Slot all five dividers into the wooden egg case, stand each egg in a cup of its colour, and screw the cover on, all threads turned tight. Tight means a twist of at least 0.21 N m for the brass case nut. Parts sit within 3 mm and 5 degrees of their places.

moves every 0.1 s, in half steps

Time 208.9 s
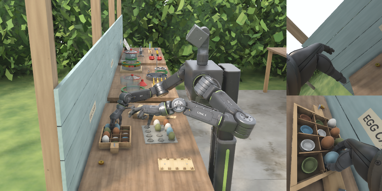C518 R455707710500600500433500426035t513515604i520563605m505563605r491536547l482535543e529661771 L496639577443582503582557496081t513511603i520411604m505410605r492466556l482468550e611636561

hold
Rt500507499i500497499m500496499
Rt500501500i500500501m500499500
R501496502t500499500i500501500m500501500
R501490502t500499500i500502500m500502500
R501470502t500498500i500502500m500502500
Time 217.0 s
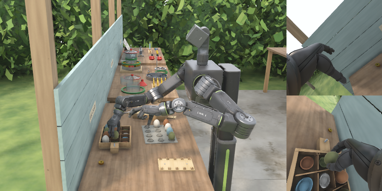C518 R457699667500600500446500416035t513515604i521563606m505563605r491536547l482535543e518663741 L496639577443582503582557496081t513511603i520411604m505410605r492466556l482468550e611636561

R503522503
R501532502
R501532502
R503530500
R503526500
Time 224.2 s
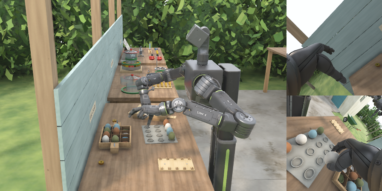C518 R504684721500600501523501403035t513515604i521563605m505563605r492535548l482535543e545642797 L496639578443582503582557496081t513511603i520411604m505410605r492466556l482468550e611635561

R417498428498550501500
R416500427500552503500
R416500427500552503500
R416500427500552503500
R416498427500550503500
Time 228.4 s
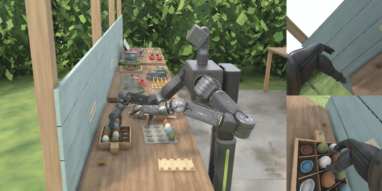C518 R458692681499600500438500421046t513510604i520569605m505569605r492534550l482533544e526669746 L496639577443582503582557496081t513511603i520411604m505410605r492466556l482468550e611635561

R538448515500452500500t499497500i500504500m500504500r500500502l500499505e469452559
R541458515500448500500i500502500m500502500r500500503e470444564
R542462517499448498500t500498500i500502500m500502500e470440564
R542466517499448498500e470438558
R541468515499450498500m500501500r500500502e474440550
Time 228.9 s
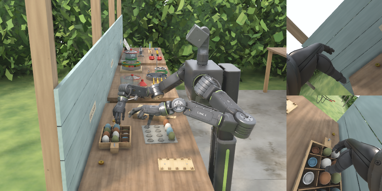C518 R465684683499600500467500406053t513506604i520573605m505572605r492534554l482532549e520659758 L496639577443582503582557496081t513511603i520411604m505410605r492466556l482468550e611635561

R537470514499454498500l500500501e478446539
R527478511499466498500
hold
hold
hold
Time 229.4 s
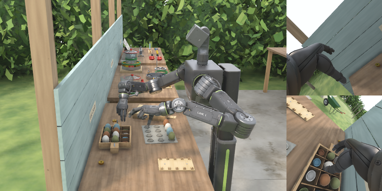C518 R470680685499600499488499401054t513506604i520573605m505573605r492534555l482532550e518653763 L496639577443582503582557496081t513511603i520411604m505410605r492466556l482468550e611635561

hold
hold
R503496500500498500500
R506484492498492504500e491484505
R513464479493482511500e480460511
R526440466487470516500e472432523
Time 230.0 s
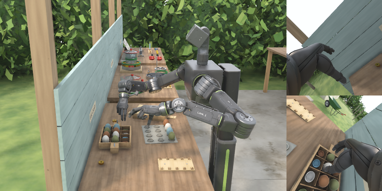C518 R470678684498600498492498400054t513506604i520573605m505573605r492534555l482532550e516651763 L496639577443582503582557496081t513511603i520411604m505410605r492466556l482468550e611635561

R542420457481460518500e469406531
R558412460477456519500e469378541
R570412471476458515500e478360549
R574418489475466510500e492348556
R566428508477478503500e506352555
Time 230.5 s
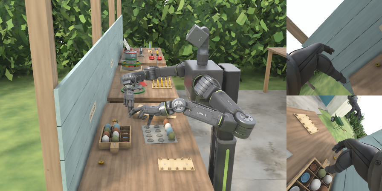C518 R480662676488598483520486403054t513506604i520573605m505573605r492534555l482532550e511628771 L496639577443582503582557496081t513511603i520411604m505410605r492466556l482468550e611635561

R553438521477492498500e520364553 Le499496498
R539448528479504497500e529386548
R524460529483510496500e530412540
R513472523487510497500e523440525
R507484515e514466514
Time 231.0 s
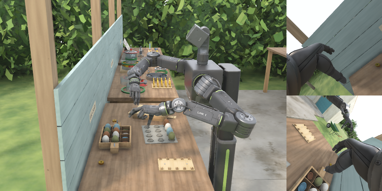C518 R488652679488595471520473406054t513506604i520573605m505573605r492534555l482532550e516606780 L496639578443582503582557496081t513511603i520411604m505410605r492466556l482468550e611635561

R504492507
hold
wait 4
R503498503
hold
hold
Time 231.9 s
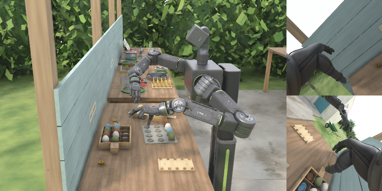C518 R488651680488594469519472406054t513506604i520573605m505573605r492534555l482532550e517604781 L496639577443582503582557496081t513511603i520411604m505410605r492466556l482468550e611635561

hold
R504496499497500500500
R506492492490498500500e499506498
R512484483481496502500e500506500
R512476474473494504500e499506498
R512468467465496508500e501512504
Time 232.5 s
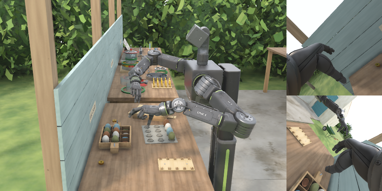C518 R489649677488591460522463410054t513506604i520573605m505573605r492534555l482532550e517604781 L496639577443582503582557496081t513511603i520411604m505410605r492466556l482468550e611635561

R505462462458500512500e500516503
R495460463455508514500e501520504
R483464467456518518500e502520506
R468472477461528519500e502524506 Le499500498
R457488489472538520500e503526503
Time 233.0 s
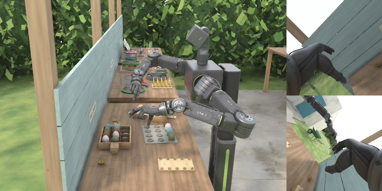C518 R487641669477576439521443421054t513506604i520573605m505573605r492534555l482532550e517607782 L496639577443582503582557496081t513511603i520411604m505410605r492466556l482468550e611635561

R449512504488544520500e502528506 Le500502500
R450540521507548518500e502528506
R460570536529544513500e503522503
R481598549549536506500e502522506
R512622562567520497500e505528506
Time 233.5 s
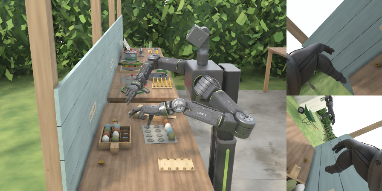C518 R477652674451576457501451413054t513506604i520573605m505573605r492534555l482532550e518612783 L496639577443582503582557496081t513511603i520411604m505410605r492466556l482468550e611635561

R547632570578500488500e506528508
R583630572580478478500e506526508
R611618572577458470500e504524502
R633598567567442465500e503520500
R643574561555432463500e503518500
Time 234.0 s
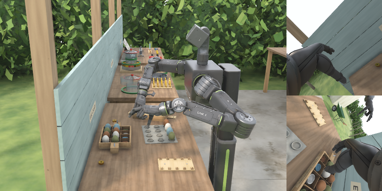C518 R494676689468595494515499401054t513506604i520573605m505573605r492534555l482532550e519618784 L496639578443582503582557496081t513511603i520411604m505410605r492466556l482468550e611635561

R645550554539426460500e504518502
R638530547527426460500
R621512540515432462500
R602502533509442467500
R577496524504456473500
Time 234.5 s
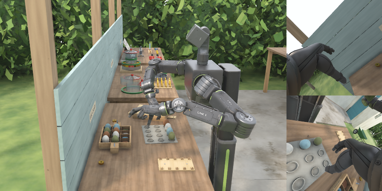C518 R519681697493600501558504419054t513506604i520573605m505573605r492534555l482532550e520621785 L496639578443582503582557496081t513511603i520411604m505410605r492466556l482468550e611635561

R552494516500470482500
hold
hold
R504498502500498497500
hold
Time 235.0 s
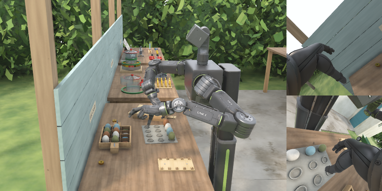C518 R524681699500600500566500425054t513506604i520573605m505573605r492534555l482532550e520622785 L496639577443582503582557496081t513511603i520411604m505410605r492466556l482468550e611635561

hold
hold
R519512508500494500500
R539524512500488500500
R565542519498482501500e509514508
R582554523498478501500e512524508
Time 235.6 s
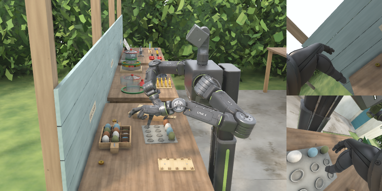C518 R528684700500600500569500428054t513506604i520573605m505573605r492534555l482532550e521623786 L496639577443582503582557496081t513511603i520411604m505410605r492466556l482468550e611635561

R584566524500476500500e509532505
R576574523500478500500e510542500
R555570517499484498500e506538495
R535560510
R518540506
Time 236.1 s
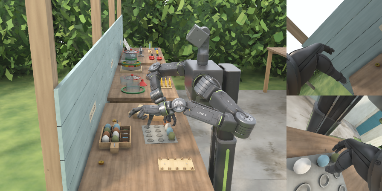C518 R541697703500600500578500437054t513506604i520573605m505573605r492534555l482532550e523630786 L496639577443582503582557496081t513511603i520411604m505410605r492466556l482468550e611635561

hold
hold
hold
hold
R500520503501500502500
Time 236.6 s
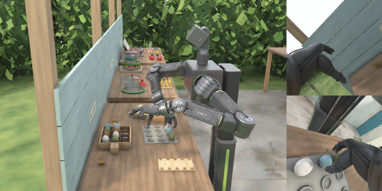C518 R542700704500600500578499438054t513506604i520573605m505573605r492534555l482532550e523631785 L496639577443582503582557496081t513511603i520411604m505410605r492466556l482468550e611635561

R498540501t500503500i500497500m500497500
R498554501t500505500i500495500m500495500
R500554503t500505500i500495500m500495500
R501538502t500505500i500495500m500495500
R503522503t500504500i500495500m500495500
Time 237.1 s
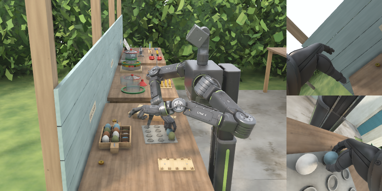C518 R542709704500600500578500438042t513512604i520567605m505567605r492534555l482532550e523636784 L496639577443582503582557496081t513511603i520411604m505410605r492466556l482468550e611635561

Rt500504500i500495500m500495500
Rt500504500i500495500m500495500
R501500502t500504500i499500500m500500499
Ri500498500m500498500
Rt500509499i499495499m500495499r500500498l501501498
Rt501512498i500493499m500493499
Rt500509498i499494499m500494498r500500497
Rt500510498i499493499m500493498l500500498
Rr500500498
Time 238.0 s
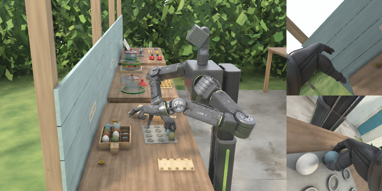C518 R542710704500600500578500438036t513515604i520563605m505563605r492534552l482533548e523636784 L496639577443582503582557496081t513511603i520411604m505410605r492466556l482468550e611635561

Rm500494499r500500498l500500498
hold
R500500500r500500498l501501498
hold
Rr500500498l500500498
hold
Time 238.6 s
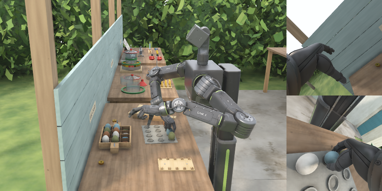C518 R542710704500600500578500438036t513515604i520563605m505564605r492534549l482534545e523636783 L496639577443582503582557496081t513511603i520411604m505410605r492466556l482468550e611635561

Rt501513498i500493499m500493498r499501498l500500498
Rt501514498i499492499m500492498
Rt501515498l500501499
R501486502t500515497r500501499
R501462502
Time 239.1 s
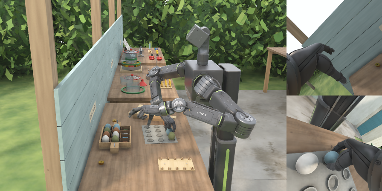C518 R542709704500600500578500438035t513515605i520563605m505563605r491535547l482535543e523636783 L496639577443582503582557496081t513511603i520411604m505410605r492466556l482468550e611635561

R501434502t500512498r500501499l500501500
R501414502t501510498i500494499m500494498
R494402499500504500500t501511498e497446515
R482396497500512500500t501513498i499493499m500493499
R463408489500524500500t501515497m499493498
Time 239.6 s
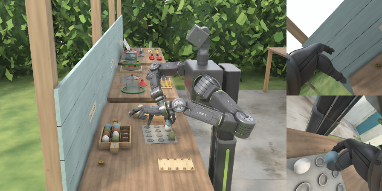C518 R540694703499600500577500436035t513515605i520563605m506563605r492536547l482535543e523628786 L496639578443582503582557496081t513511603i520411604m505410605r492466556l482468550e611635561

R442430483500534500500t501516497i499493499m499492498
R427456477500544500500
R417478475500550500500
R413490473500552500500
R413496473500552500500
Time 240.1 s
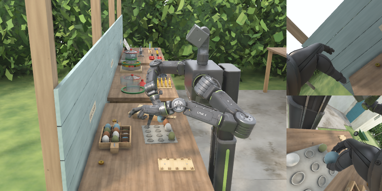C518 R525684699500600501553501415035t513515605i520563606m505563605r492536547l482535543e523623787 L496639578443582503582557496081t513511603i520411604m505410605r492466556l482468550e611635561

R412498474500554500500e488492489
R412498474498554501500
R412500474498554501500
R413500473498554501500
R413500473498552501500
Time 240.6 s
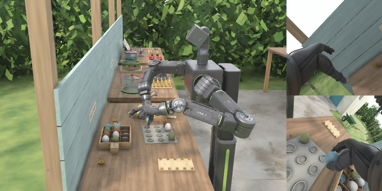C518 R507684693501600500520500402035t513515605i520563606m505563605r492536547l482535543e520622785 L496639578443582503582557496081t513511603i520411604m505410605r492466556l482468550e611635561

R412500474500552503500
R412500474500552503500
R412498474500554503500e476494471
R413498473498554501500e474496465
R413498473498554501500e474494465
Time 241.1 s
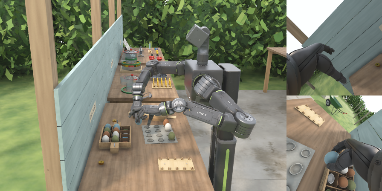C518 R490684688501600500484501401035t513515604i520563606m505563605r492536547l482535543e516622780 L496639577443582503582557496081t513511603i520411604m505410605r492466556l482468550e611635561

R413502473498554501500e474500462
R412508474500554503500e473510455
R417526475501550502500
R427552477501544502500
R446570485500534503500
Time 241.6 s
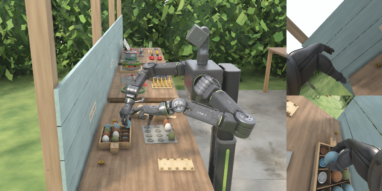C518 R473689683501600501453501412035t513515604i520563606m505563605r492536547l482535543e511624771 L496639577443582503582557496081t513511603i520411604m505410605r492466556l482468550e611635561

R467576491
R487564497500510503500
R497542500
R501520502
Rt501511498i499494499m501495499
